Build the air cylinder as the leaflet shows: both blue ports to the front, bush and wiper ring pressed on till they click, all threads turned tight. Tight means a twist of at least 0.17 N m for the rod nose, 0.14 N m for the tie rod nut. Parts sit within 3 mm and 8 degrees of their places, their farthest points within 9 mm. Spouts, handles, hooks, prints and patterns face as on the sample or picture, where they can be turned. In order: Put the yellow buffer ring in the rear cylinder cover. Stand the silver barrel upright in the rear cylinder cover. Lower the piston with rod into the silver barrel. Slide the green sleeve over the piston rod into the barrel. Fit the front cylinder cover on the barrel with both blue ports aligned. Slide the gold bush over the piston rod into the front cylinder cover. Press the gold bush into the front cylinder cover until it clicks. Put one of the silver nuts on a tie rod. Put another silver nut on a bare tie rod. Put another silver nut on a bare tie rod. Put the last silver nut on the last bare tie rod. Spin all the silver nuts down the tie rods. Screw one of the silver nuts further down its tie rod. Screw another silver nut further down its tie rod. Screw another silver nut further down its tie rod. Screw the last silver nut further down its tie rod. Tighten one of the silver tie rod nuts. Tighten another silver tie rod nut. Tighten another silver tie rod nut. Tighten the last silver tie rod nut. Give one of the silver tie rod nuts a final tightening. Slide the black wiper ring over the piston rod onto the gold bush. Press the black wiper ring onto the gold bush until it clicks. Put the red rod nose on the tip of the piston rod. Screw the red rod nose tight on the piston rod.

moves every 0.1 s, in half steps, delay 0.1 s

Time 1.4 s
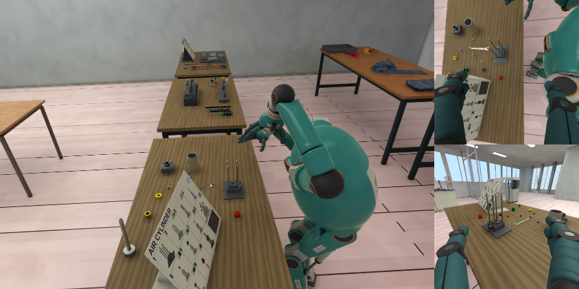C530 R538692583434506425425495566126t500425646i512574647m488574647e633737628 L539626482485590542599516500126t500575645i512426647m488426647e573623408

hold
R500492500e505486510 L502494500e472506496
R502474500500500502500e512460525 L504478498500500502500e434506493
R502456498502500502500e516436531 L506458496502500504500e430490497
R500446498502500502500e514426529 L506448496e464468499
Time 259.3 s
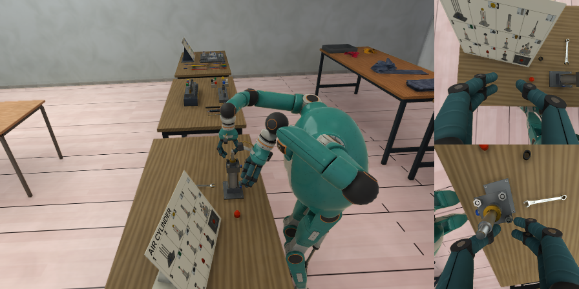C530 R506677535500600500401500517020t500481645i512519647m488516646e538630602 L517646445458591500499500600030t500524646i512477647m488477647e593623400

R534498500500530500500t500499500
R537502501500536500500
R535504501500534500500
R529512501500526500500
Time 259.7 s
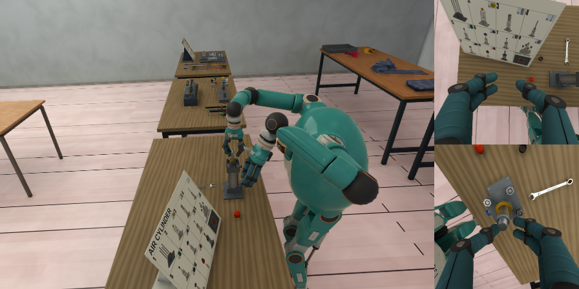C530 R514676535500600500408500539021t500480645i512519647m488518646e538629605 L517646445458591500499500600030t500524646i512477647m488477647e593623400

R521522500500516500500
R510530501500508500500
R504532501
R500520500
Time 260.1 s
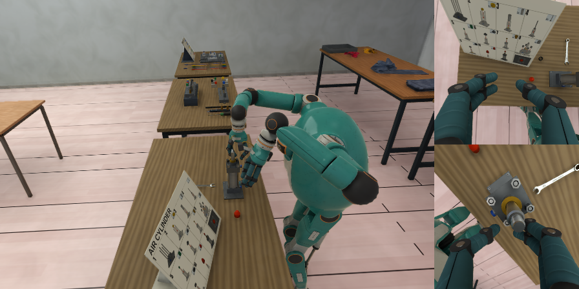C530 R517681536500600500413500549021t500480645i512519647m488518646e538631607 L517646445458591500499500600030t500524646i512477647m488477647e593623400

hold
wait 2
Rt500504500i500495500m500495500
R498498499
Rt500504500i500495500
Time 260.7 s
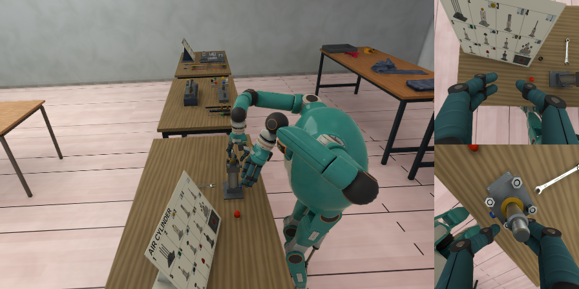C530 R517683535500600500413500549020t500481645i512518647m488518646e538633607 L517646445458591500499500600030t500524646i512477647m488477647e593623400

R498500499t500504500i500495500m500495500
R500502500t500504500i500495500m500495500
Rt500504500i500495500m500495500
Rt500504500i500500499m500495500
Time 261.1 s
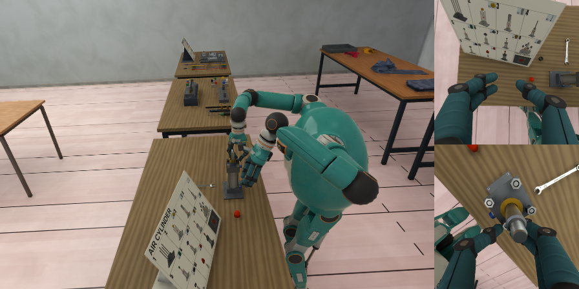C530 R517683535500600500413500549008t500487645i512512647m488511647e538633607 L517646445458591500499500600030t500524646i512477647m488477647e593623400

Rt500499500i500500499m500495500
Rm500495500
Rt500512495i500488496m500492496
Rt500524488i500479491m500485491
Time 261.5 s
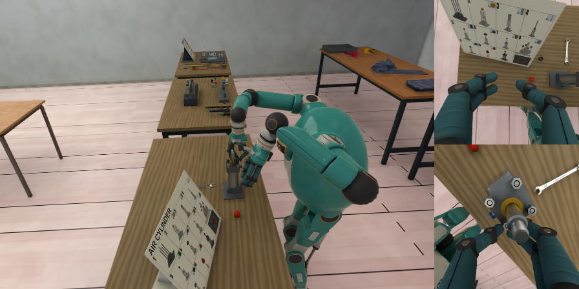C530 R517683535500600500413500549005t500487645i512513647m488505647e538633607 L517646445458591500499500600030t500524646i512477647m488477647e593623400

Rt500521490i500481492m500488493
Rt500515493i500484494m500495498
R497500501500502500500t500517491i500481492m500495498
R498500499500514500500t500518490i500480491m500494497
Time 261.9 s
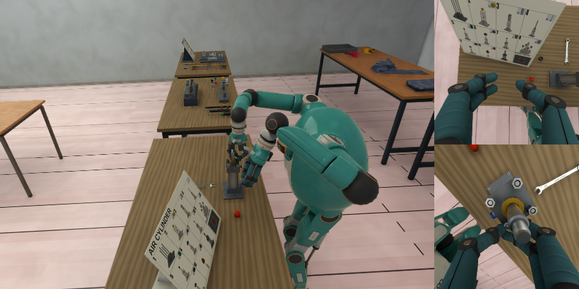C530 R517683535500600500413500549000t500491644i512512647m488498643e538633607 L517646444458591500499500600030t500524646i512477647m488477647e593623400

R500500500500528500500t500521488i500478489m500492495
R500500500499534502500t500524486i500475488m500490494
R500500500499536502500t500525485i500474487m500489493
R500500500500536500500t500528482i500471485m500487492
